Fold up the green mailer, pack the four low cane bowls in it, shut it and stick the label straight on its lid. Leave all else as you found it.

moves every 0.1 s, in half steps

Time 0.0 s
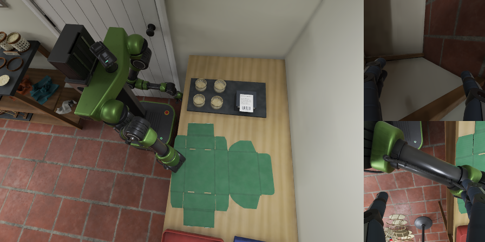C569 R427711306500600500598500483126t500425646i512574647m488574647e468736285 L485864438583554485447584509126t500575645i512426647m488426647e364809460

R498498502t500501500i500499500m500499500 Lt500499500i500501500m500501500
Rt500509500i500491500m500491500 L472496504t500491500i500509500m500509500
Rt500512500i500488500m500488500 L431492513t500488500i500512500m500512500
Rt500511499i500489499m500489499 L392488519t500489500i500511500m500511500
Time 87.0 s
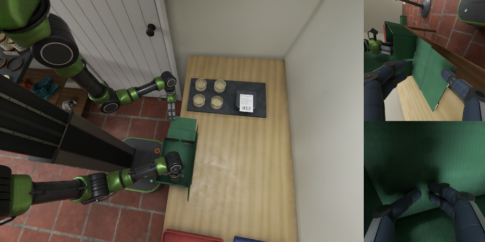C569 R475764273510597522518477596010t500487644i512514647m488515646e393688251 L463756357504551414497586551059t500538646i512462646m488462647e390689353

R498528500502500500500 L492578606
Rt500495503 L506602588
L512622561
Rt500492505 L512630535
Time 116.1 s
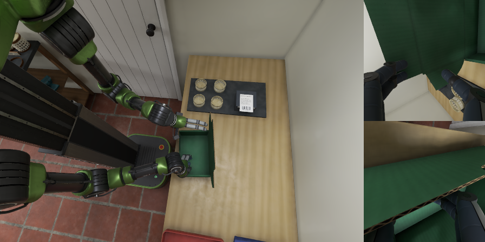C569 R487763286524587543497456590014t500486644i512517646m488517647e392689255 L505699318587548492454586523060t500539645i512463646m488463646e399689366

L573436462461476496500
Rt500475505 L582472465471484496500
Rt500474504 L569512475484492499500
L544538485491496495500
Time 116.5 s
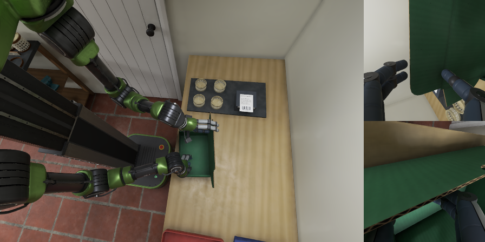C569 R487763286524587544497456590015t500485644i512517646m488517647e392689255 L517695312589546493454589505060t500539645i512463646m488463646e410689358

Rt500473504 L517542493495498483500
Rt500473505 L500530498497500466500
Rt500472505 L496518499496500452500
Rt500472505 L496514499497500444500
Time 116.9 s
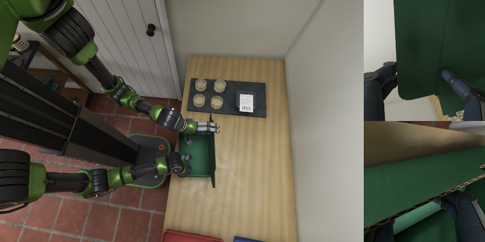C569 R487763287524587544497456590015t500484644i512517646m488517647e392689255 L519699312594532493468595502060t500539645i512462646m488463646e404689362

Rt500472505 L502518500497500440500
Rt500471505 L504526499496502438500
L502542500497502440500i500502500
Rt500471504 L496560499496502448500t500501501
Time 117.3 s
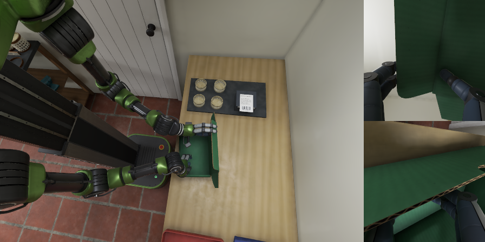C569 R487762287525586544497456590017t500483645i512517646m488517647e392689256 L519702312600495493505600500060t500536645i512459647m488460646e395689369

Rt500471504 L486574498498502462500t500503501
Rt500471504 L479582497499502478500t500503501i500506500m500504500
Rt500471504 L474582500t500496500i500504500m500504500
Rt500471504 L476576500500502500500t500488498i500508500m500509500
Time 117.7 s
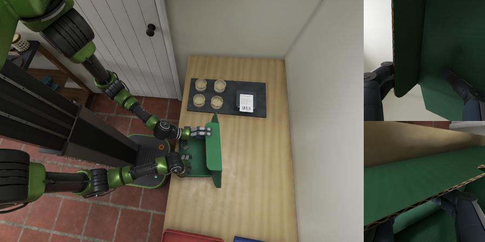C569 R487762287525587544497456590017t500483645i512517646m488517647e392689255 L515714312598481492519598498062t500537646i512458647m488458646e393689371

L482556501t500481496i500513499m500514499
Rt500470504 Lt500505500i500505500m500504500
Lm500503500
Lm500501500
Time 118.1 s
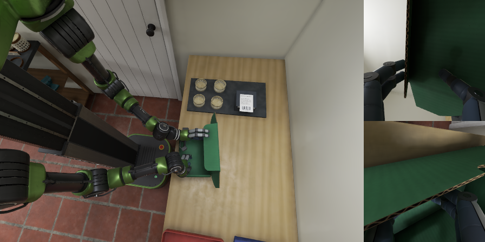C569 R487762287525587544497456590017t500482645i512517646m488517647e392689255 L513719312598482491518598498056t500534645i512461647m488461647e393688371

hold
hold
Rt500492502m500498499 L492480499t500508500i500494500m500495500
Rt500506498i500494498m500492497 L482458501t500512500i500488500m500489500
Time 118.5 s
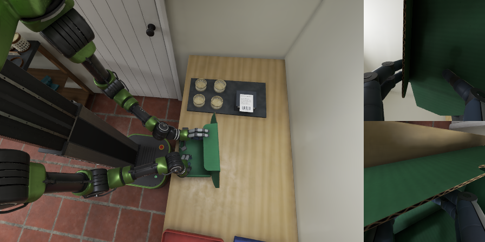C569 R487763286524587543497456590015t500484644i512517646m488516646e392689255 L512718312598483491517598498069t500543645i512457647m488457647e393688372

Rt500515494i500488496m500486495 L471436507503496506500i500488499m500489500
Rt500519491i500484493m500483493 L464426516504494512500i500491499m500492499
Rt500513494i500488496m500488496 L458418531506490523500i500497499
R496500503t500488506i500508504m500510504 L456422543509488531500i500501500m500501500
